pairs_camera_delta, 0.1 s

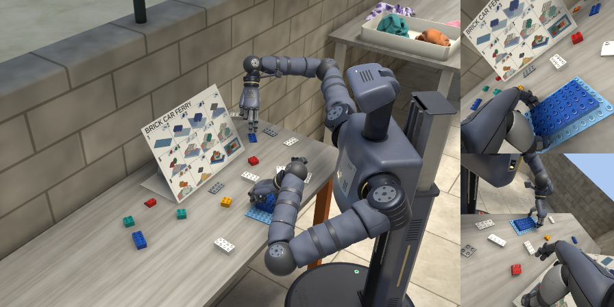R 91 -121 1944, 0 82 57, -9 57 -82, 77, tips 15 1 125, 24 93 125, 6 93 125, -10 40 66, -21 39 60. L 124 179 1757, -1 81 58, 86 31 -41, 57, tips 14 -10 124, 24 -82 125, 6 -82 124, -10 -43 56, -22 -42 51. Base. Camera 1177, 0 -82 -57

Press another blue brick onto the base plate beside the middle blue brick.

R: position x=-2 y=+0 z=+1 rotation rx=+0.0 ry=+0.1 rz=-0.1 grip=+1 thumb thumb_x=+0 thumb_y=+0 thumb_z=+0 index index_x=+0 index_y=+0 index_z=+0 ring ring_x=+0 ring_y=+0 ring_z=-1 little little_x=+0 little_y=+0 little_z=+0 | L: position x=+1 y=+4 z=+2 rotation rx=-0.3 ry=+0.1 rz=-0.2 grip=-14 thumb thumb_x=+1 thumb_y=-13 thumb_z=-2 index index_x=-1 index_y=+5 index_z=+0 middle middle_x=+0 middle_y=+5 middle_z=+0 ring ring_x=+0 ring_y=+0 ring_z=+0 little little_x=+0 little_y=+0 little_z=+0 | base forward=+0 left=+0 turn_left=+0.0
